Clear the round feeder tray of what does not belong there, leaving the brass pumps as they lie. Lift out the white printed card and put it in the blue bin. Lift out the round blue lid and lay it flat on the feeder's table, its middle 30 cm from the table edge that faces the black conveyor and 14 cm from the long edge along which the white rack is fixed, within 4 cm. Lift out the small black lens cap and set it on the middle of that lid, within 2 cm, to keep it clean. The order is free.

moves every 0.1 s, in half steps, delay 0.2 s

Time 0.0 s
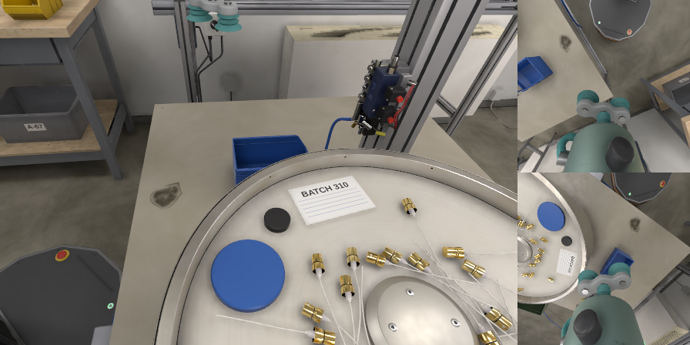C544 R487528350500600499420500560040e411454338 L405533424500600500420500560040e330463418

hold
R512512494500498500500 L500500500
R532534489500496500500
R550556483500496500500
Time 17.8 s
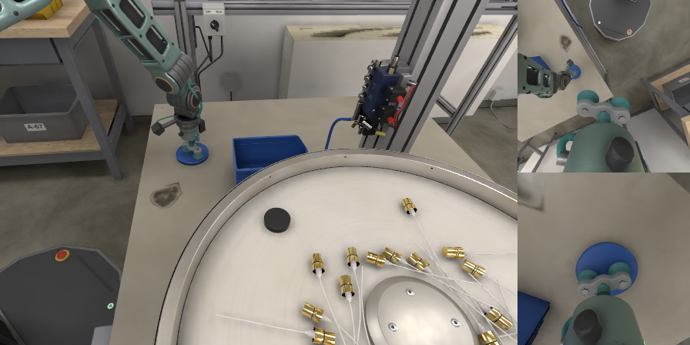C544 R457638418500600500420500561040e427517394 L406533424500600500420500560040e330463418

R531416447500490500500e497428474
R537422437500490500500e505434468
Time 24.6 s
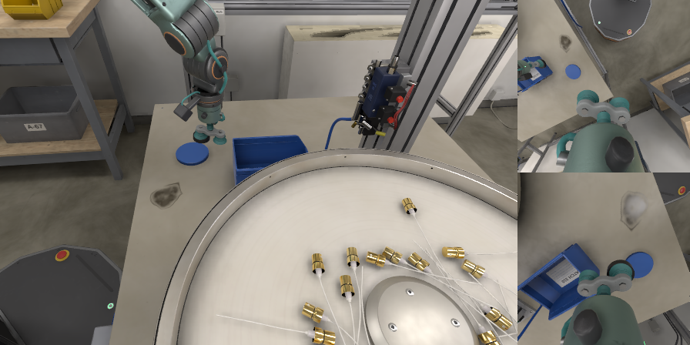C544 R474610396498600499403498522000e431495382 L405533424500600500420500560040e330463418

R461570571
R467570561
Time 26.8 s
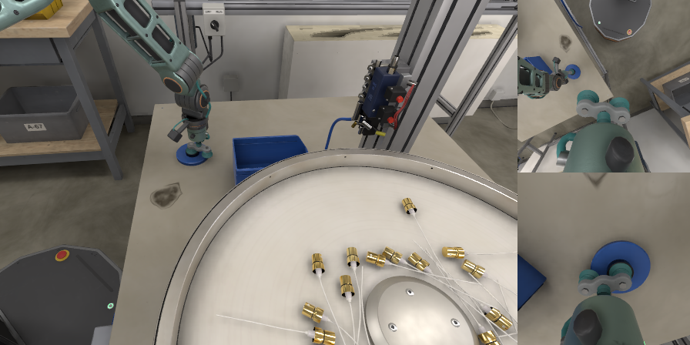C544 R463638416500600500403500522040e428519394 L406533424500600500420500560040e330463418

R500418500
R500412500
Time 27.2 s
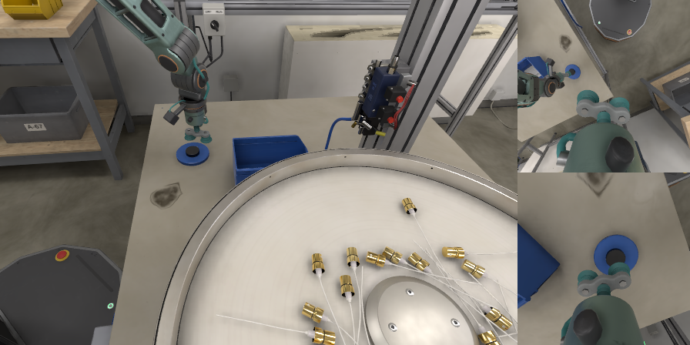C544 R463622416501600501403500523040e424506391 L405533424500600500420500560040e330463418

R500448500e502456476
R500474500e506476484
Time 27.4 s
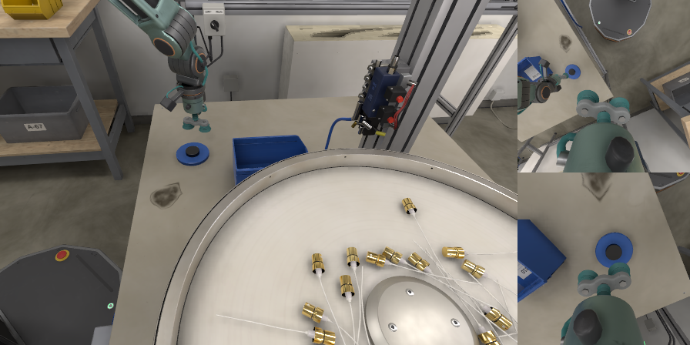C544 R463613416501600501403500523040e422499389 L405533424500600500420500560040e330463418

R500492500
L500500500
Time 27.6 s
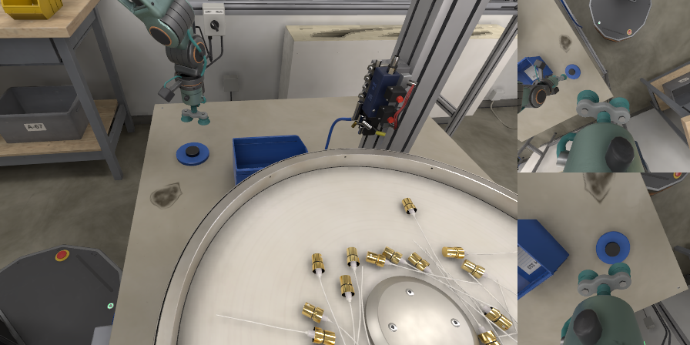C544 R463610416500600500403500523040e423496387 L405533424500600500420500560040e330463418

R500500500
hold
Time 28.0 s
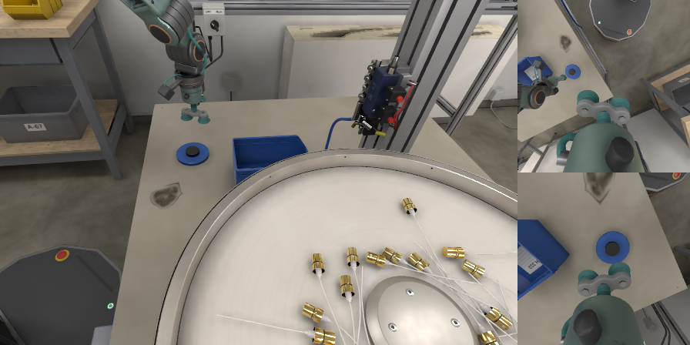C544 R463610416500600500403500523040e423496387 L405533424500600500420500560040e330463418

hold
hold
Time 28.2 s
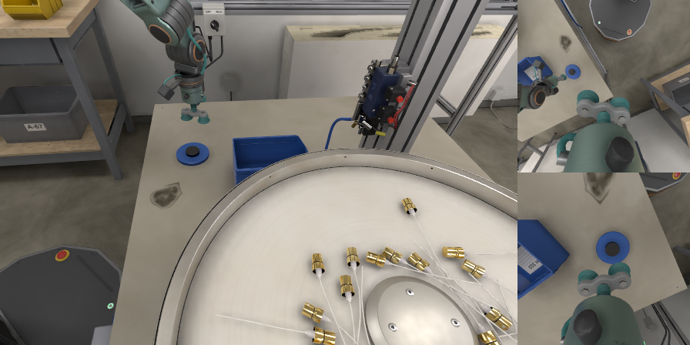C544 R463610416500600500403500523040e423496387 L405533424500600500420500560040e330463418

hold
hold
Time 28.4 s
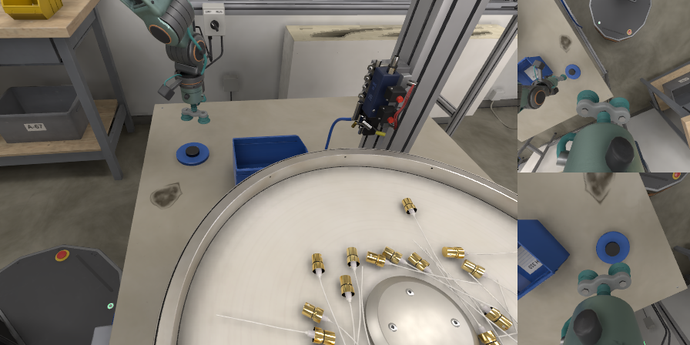C544 R463610416500600500403500523040e423496387 L405533424500600500420500560040e330463418

hold
hold
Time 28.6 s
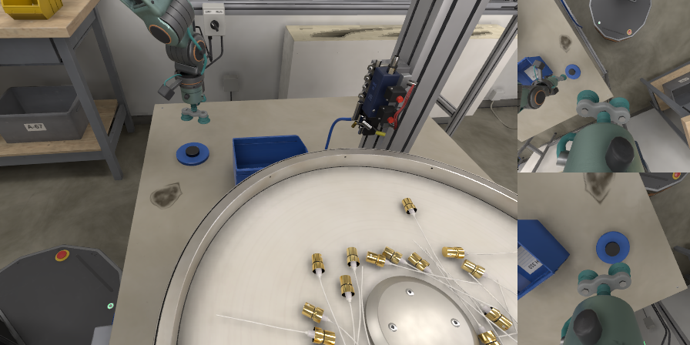C544 R463610416500600500403500523040e423496387 L405533424500600500420500560040e330463418

done
